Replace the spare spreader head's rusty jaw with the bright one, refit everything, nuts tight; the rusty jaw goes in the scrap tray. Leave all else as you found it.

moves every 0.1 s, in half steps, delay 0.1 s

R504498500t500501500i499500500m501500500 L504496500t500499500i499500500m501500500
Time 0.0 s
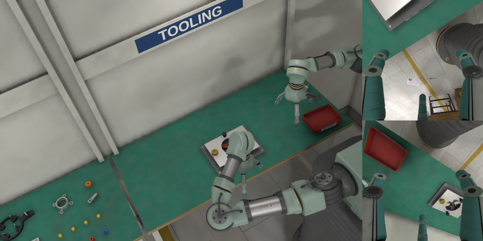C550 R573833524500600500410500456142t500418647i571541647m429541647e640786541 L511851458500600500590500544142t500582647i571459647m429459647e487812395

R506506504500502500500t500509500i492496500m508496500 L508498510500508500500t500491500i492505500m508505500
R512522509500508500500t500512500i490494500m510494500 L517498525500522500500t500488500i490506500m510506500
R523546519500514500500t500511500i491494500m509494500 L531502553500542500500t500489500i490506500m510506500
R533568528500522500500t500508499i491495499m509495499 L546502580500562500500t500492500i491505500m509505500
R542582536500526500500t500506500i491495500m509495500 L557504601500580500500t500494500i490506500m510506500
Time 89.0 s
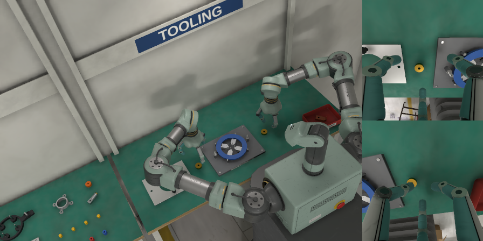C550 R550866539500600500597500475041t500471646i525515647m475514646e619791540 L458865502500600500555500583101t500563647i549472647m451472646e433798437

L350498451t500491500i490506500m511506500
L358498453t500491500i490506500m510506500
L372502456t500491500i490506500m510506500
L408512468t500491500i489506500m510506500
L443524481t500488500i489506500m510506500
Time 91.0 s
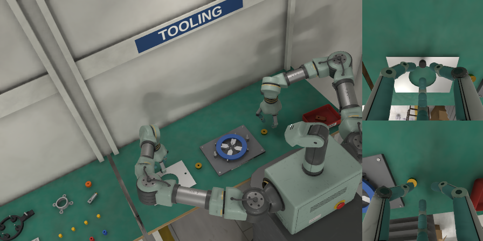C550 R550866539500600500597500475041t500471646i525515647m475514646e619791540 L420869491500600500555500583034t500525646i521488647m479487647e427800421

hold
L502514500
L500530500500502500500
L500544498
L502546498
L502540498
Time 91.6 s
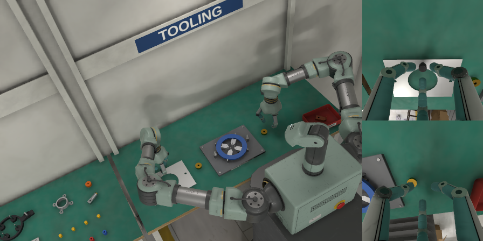C550 R550866539500600500597500475041t500471646i525515647m475514646e619791540 L420874491500600500556500583034t500525646i521488647m479487647e427802422

L504534498
hold
L504510498
L502500500
Lt500496500i496502500m504502500
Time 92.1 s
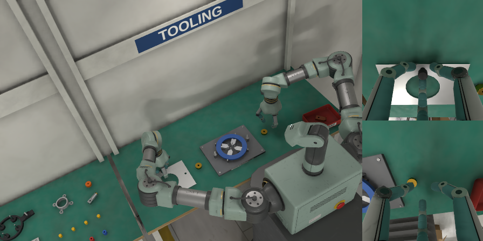C550 R550866539500600500597500475041t500471646i525515647m475514646e619791540 L420880491500600500556500583034t500525646i521488647m478487647e427806422

Lm504503500
Lt500495500i495503500m504503500
Lt500495500i495503500m504503500
Lt500496500i496503500m505502500
Lt500495500i496503500m505502500
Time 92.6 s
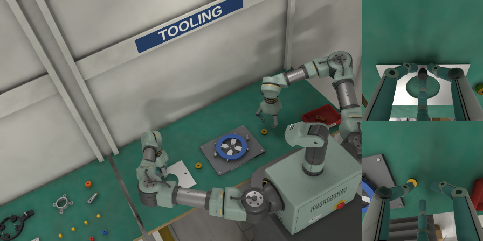C550 R550866539500600500597500475041t500471646i525515647m475514646e619791540 L420880491500600500556500583022t500519646i516491647m483491647e427806422

Lt500495500i496503500m505503500
Lt500498500i495502500m501501500
Lt500494497i491505495m510506495
Lt500480488i475514482m526515481
Lt500469478i464521465m538522464
Lt500467476i461522461m540523460
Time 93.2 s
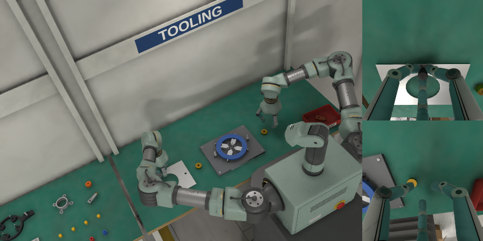C550 R550866539500600500597500475041t500471646i525515647m475514646e619791540 L420880491500600499556500583014t500515646i513493646m487492647e427806422

L502496500502500500500i462521462
Lm539523461
hold
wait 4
L500498498
hold
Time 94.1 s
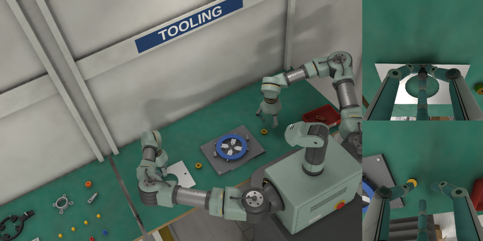C550 R550866539500600500597500475041t500471646i525515647m475514646e619791540 L420880491501600499556500583013t500515646i513494646m487492646e428806423

Li461520463
hold
L502498500
hold
L502496500502500502500
L502490500496500498500
L502478500490500494500
L502448500490500494500
L506414504
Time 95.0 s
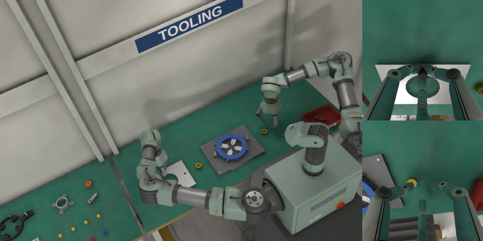C550 R550866539500600500597500475041t500471646i525515647m475514646e619791540 L420880491502600496556502583012t500514645i512493645m488492646e428805425

L529392513
L557388527
L594416546
L621450562
L637482570
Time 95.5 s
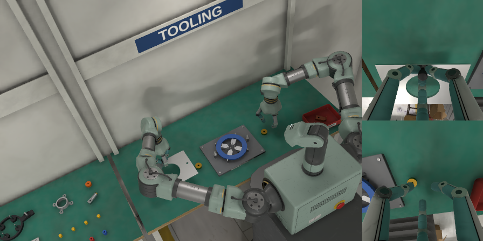C550 R550866538500600500597500475041t500471646i525515647m475514646e619791540 L427862495503600494556503583012t500514645i512493645m488492646e430796428

L644492573t500470478m537523462
L646496573498500498500
L646494571
L646494571
L646494571
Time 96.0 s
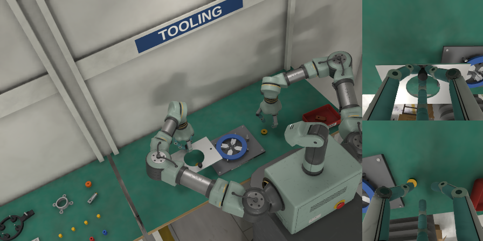C550 R550866539500600500597500475041t500471646i525515647m475514646e619791540 L455860509503600493556504583012t500514645i512493645m488493646e437795444

L646496571
L642496571
L629496566
L613498555
L580508538
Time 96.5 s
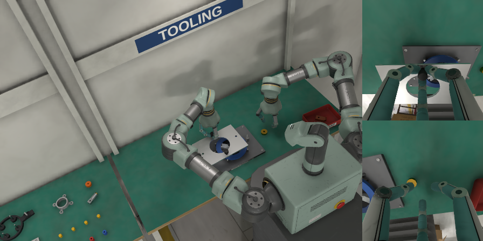C550 R550866539500600500597500475041t500471646i525515647m475514646e619791540 L485860523503600493556504583011t500514645i511493645m488493646e451795464

L549520522
L520518507
L506510500
hold
hold
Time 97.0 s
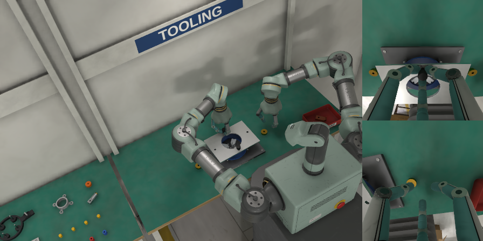C550 R550866539500600500597500475041t500471646i525515647m475514646e619791540 L496864529503600493556504583011t500514645i511493645m488493646e458798472

hold
hold
L500494498498500498500
L500498496
L502502496500502500500
L502508496502504502500
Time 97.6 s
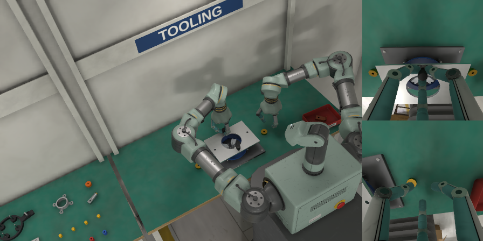C550 R550866539500600500597500475041t500471646i525515647m475514646e619791540 L495864529504600493556504583011t500514645i511493645m488493646e458798472

L502510496504504504500
L502510496
L500510496
L500510498
L500510498
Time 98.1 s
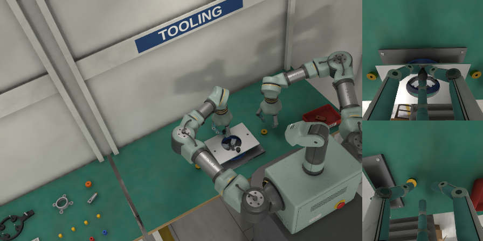C550 R550866539500600500597500475041t500471646i525515647m475514646e619791540 L496867528502600496557503582011t500514645i511493645m488493646e458799471

L502510498
L502510498
L502510496
L500510496
L500510496
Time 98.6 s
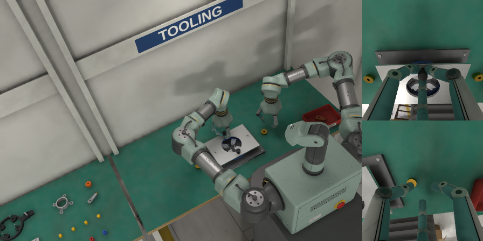C550 R550866539500600500597500475041t500471646i525515647m475514646e619791540 L496870529502600496557503582011t500514645i511493645m488493646e458801472

L500508498
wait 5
L500496496t500470479i463522464m538523461
hold
hold
R500498498500486500500 L500498496500500502500t500481489i475515481m526516480
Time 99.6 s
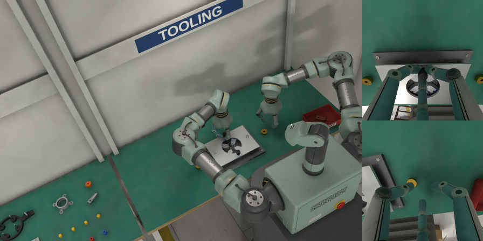C550 R550866539500600500597500475041t500471646i525515647m475514646e619791540 L496872529502600496557503582011t500514645i512493645m488493646e458803472

R498498496500470500500 L500496496t500496499i495503498m505503498
R494500494500448500500 L500480496t500501500i501500500m499500500
R492500494500428500500 L500462494500492500500t500502500i502499500m498499500
R490500494500414500500 L491452486500462500500t500503499i502498499m498499499
R492500492500404500500 L479452475500428502500t500506499i505497499m494497499
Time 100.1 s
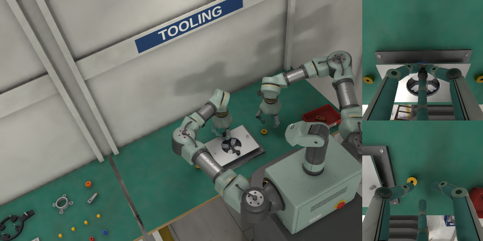C550 R550867538500600500600500499041t500471646i525515647m475514646e618790540 L495870528501600496557503582017t500517646i514492646m486491647e457801471

R492502490500400500500 L460468454500398504500t500513500i511494500m490494500e458508460
R490502490500398500500 L445482439500382504500t500510501i510495501e443520443
R490502492502398500500 L437494429500376504500m494497501
R488502493500400500500 L435498427500372504500
R490502492500400500500 L435498427500372504500
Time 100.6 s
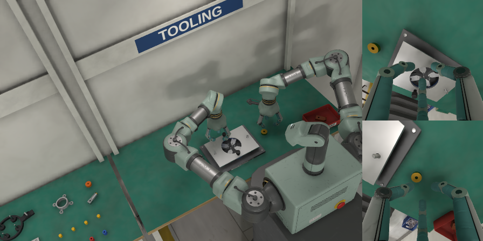C550 R548868537500600500577500563041t500471646i525515647m475514646e615788540 L487864520501600497495503600040t500529646i524486646m477486646e448801463

R490502492500398500500 L434498425500372504500
R492502492500398500500 L434498425502372502500
R492502492500398500500 L434498425502372502500
R492502492500398500500 L435498427502372502500
R490502492500398500500 L437500431500372502500
